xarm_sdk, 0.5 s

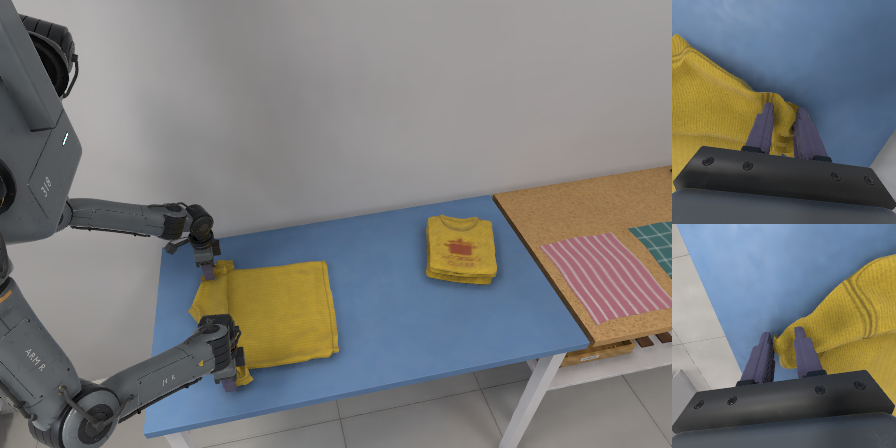R 246 -75 825, -5 1 -100, 0 100 1, 28. L 196 301 824, -6 0 -100, 0 100 0, 28. Base. Camera 427 -716 1895, 12 72 -68, 98 -19 -4
right.set_servo_cartesian([245.7, -74.7, 825.2, 179.7, -3.0, 179.8])
right.set_gripper_position(253)
left.set_servo_cartesian([196.2, 300.6, 823.8, -179.9, -3.2, 179.9])
left.set_gripper_position(254)
base.move(0.0, 0.0, 0.0)

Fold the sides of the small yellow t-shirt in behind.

right.set_servo_cartesian([247.0, -75.1, 868.6, 180.1, -0.9, 179.8])
right.set_gripper_position(353)
left.set_servo_cartesian([197.4, 301.4, 867.7, -180.0, -0.9, 179.9])
left.set_gripper_position(353)
base.move(0.0, -0.1, 0.0)
